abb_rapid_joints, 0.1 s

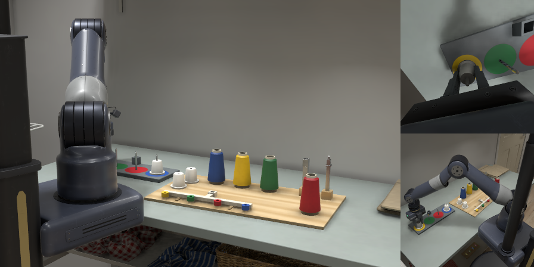R joints -50 63 58 0 60 37, 436 447 42, 0 -1 -100, 22 -98 0, 34. Torso joints 462. Camera -758 -1106 544, 73 65 -21, 67 -74 0
MoveAbsJ [-49.9,62.6,57.7,0.0,60.0,37.1], vmax, fine, tool0;
g_MoveTo 34.4;
Set_torso [461.7];

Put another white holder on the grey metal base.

MoveAbsJ [-49.9,62.6,57.7,0.0,60.1,37.1], vmax, fine, tool0;
g_MoveTo 28.8;
